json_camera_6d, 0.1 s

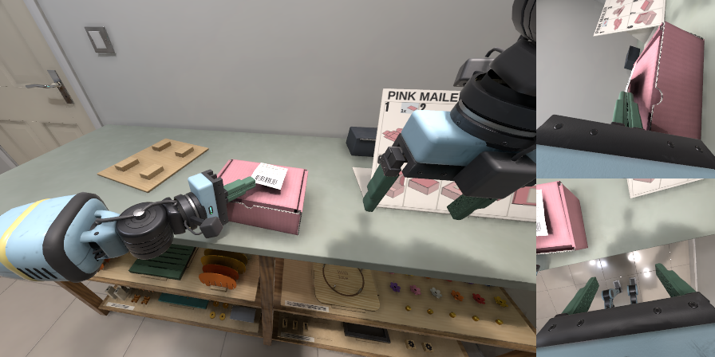R 192 34 254, 2 65 76, 99 8 -9, 100. L -43 11 435, 75 -36 56, -1 84 55, 0. Base. Camera 375, 0 -80 -60
{"right": {"position": [0.192, 0.034, 0.254], "rotation": [0.122, -0.752, 0.648, 0.992, 0.079, -0.094], "gripper": 0.100}, "left": {"position": [-0.043, 0.011, 0.435], "rotation": [0.664, 0.417, -0.621, -0.011, 0.836, 0.549], "gripper": 0.000}, "base": [0.000, 0.000, 0.000]}

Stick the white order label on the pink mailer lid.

{"right": {"position": [0.192, 0.034, 0.254], "rotation": [0.122, -0.752, 0.648, 0.992, 0.079, -0.094], "gripper": 0.100}, "left": {"position": [-0.045, 0.017, 0.438], "rotation": [0.665, 0.388, -0.638, -0.028, 0.867, 0.497], "gripper": 0.000}, "base": [0.000, 0.000, 0.000]}
